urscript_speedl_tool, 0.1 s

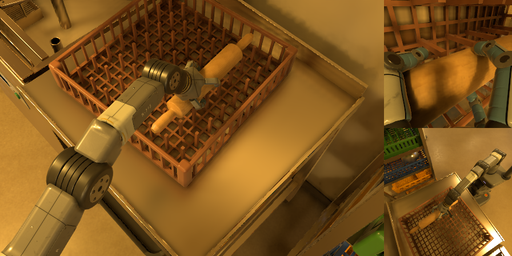R 30 834 608, 39 80 46, 91 -42 -4, 73, tips 0 -42 123, 51 0 123, 0 45 123, -37 0 123. Camera 918, 1 87 50, 100 -1 0

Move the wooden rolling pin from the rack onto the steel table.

speedl(in_tool([0.035, 0.039, -0.099, 0.00, 0.00, 0.00]), a=5)
rq_move(114)
set_thumb([0.000, -0.018, 0.000])
set_index([0.000, 0.000, 0.000])
set_middle([0.000, 0.000, 0.000])
set_ring([0.014, 0.000, 0.000])
